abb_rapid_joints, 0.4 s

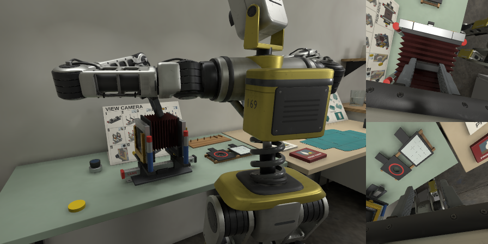R joints 106 33 -111 68 -59 98 44, 485 -220 261, -34 7 -94, -20 -98 0, 54. L joints 73 87 -60 128 -71 84 -35, 328 278 280, 9 -34 -94, -97 -24 0, 43. Torso joints 466. Base. Camera -525 354 450, 95 -20 -24, -21 -98 -1
T_ROB_R: MoveAbsJ [105.7,33.3,-110.9,68.5,-59.4,98.4,43.9], vmax, fine, tool0;
T_ROB_R: g_MoveTo 53.9;
T_ROB_L: MoveAbsJ [72.8,87.1,-60.0,127.7,-71.3,83.7,-34.7], vmax, fine, tool0;
T_ROB_L: g_MoveTo 43.5;
Set_torso [465.9];
Set_base [0.0,0.0,0.0];

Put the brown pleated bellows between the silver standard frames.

T_ROB_L: MoveAbsJ [72.0,87.4,-60.6,127.9,-72.0,82.6,-35.0], vmax, fine, tool0;
T_ROB_L: g_MoveTo 33.5;
